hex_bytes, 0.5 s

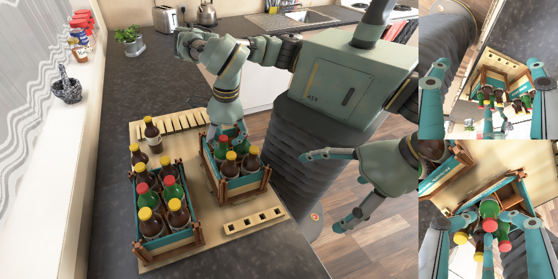R 34 415 399, 0 100 0, 69 0 73, 47, tips 0 -32 146, 27 16 146, -27 16 146. L 256 365 213, -24 94 23, -27 17 -95, 142, tips 0 82 147, 71 -41 147, -71 -40 147. Base. Camera 607, -1 72 69, 100 2 0

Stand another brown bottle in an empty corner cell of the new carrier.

ADD7175AA7FF8085C5A428008008008008008008008008008098017FD800800800000800800800800800800800800800800800800
